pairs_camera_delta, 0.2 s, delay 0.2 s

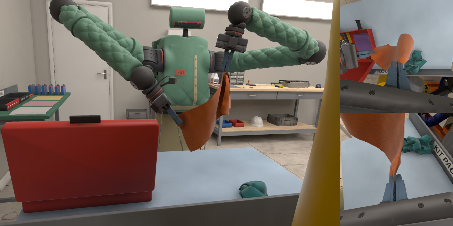R 33 29 960, 64 75 17, 6 18 -98, 3. L 213 -173 984, -23 96 16, 97 24 -8, 2. Base. Camera 504, 4 -97 -22

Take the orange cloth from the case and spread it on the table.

R: position x=-20 y=+9 z=-6 rotation rx=-0.8 ry=-4.7 rz=+11.0 grip=-3 | L: position x=+22 y=+50 z=+5 rotation rx=-3.9 ry=+9.8 rz=+6.7 grip=+3 | base forward=+0 left=+0 turn_left=+0.0
